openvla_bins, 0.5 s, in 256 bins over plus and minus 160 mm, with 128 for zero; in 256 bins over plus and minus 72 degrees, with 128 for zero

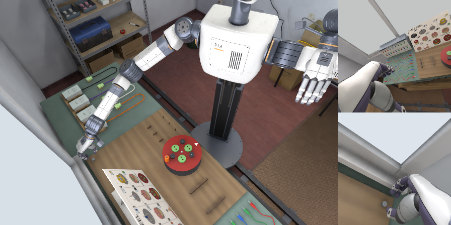R -425 226 1211, 8 58 81, -85 46 -25, 30, tips 15 24 124, 24 69 125, 6 69 125, -10 40 66, -21 39 60. L 462 -87 775, 7 58 81, 46 -74 49, 96, tips 15 12 123, 21 -106 124, 4 -106 125, -13 -107 122, -28 -104 102. Base. Camera 1177, -7 -58 -81

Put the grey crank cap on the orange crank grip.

122 145 153 129 129 130 82 128 128 128 128 128 128 128 128 128 128 128 128 128 128 128 128 128 128 128 128 128 255 128 128 128 128 128 128 128 128 128 128 128 128 128 128 128 128 128 128
